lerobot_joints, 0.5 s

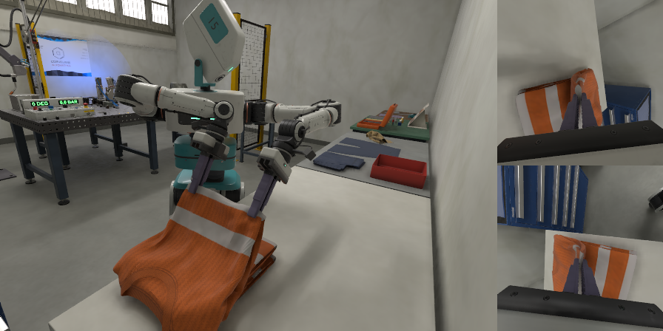R joints 109 -3 -101 87 -95 97 36, 482 10 1005, 40 -31 -86, -67 54 -51, 7. L joints 103 53 -104 97 93 -45 -84, 614 183 1003, 51 -41 -76, 59 -48 65, 8. Torso joints 358. Base. Camera 1206 120 1349, -94 6 -34, 5 100 5
{"right_j1.pos": 108.7, "right_j2.pos": -3.3, "right_j3.pos": -101.2, "right_j4.pos": 87.2, "right_j5.pos": -95.1, "right_j6.pos": 97.2, "right_j7.pos": 36.3, "right_grip.pos": 5, "left_j1.pos": 102.5, "left_j2.pos": 52.6, "left_j3.pos": -103.8, "left_j4.pos": 96.6, "left_j5.pos": 93.3, "left_j6.pos": -45.1, "left_j7.pos": -84.3, "left_grip.pos": 6, "t1.pos": 357.6, "forward.pos": 0.0, "left.pos": 0.0, "turn_left.pos": 0.0}

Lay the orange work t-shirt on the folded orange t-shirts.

{"right_j1.pos": 105.3, "right_j2.pos": -6.2, "right_j3.pos": -102.3, "right_j4.pos": 88.6, "right_j5.pos": -95.9, "right_j6.pos": 95.5, "right_j7.pos": 41.5, "right_grip.pos": 3, "left_j1.pos": 101.5, "left_j2.pos": 56.6, "left_j3.pos": -106.9, "left_j4.pos": 101.2, "left_j5.pos": 90.3, "left_j6.pos": -43.7, "left_j7.pos": -83.1, "left_grip.pos": 5, "t1.pos": 358.1, "forward.pos": 0.0, "left.pos": 0.0, "turn_left.pos": 0.0}
